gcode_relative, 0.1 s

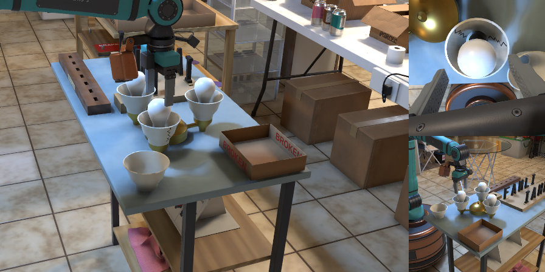R 700 0 178, 0 0 -100, 17 -99 0, 81. Camera 261 -1155 726, 39 79 -47, 91 -42 5

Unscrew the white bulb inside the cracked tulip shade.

G91 G1 X0.1 Y-0.3 Z-11.5
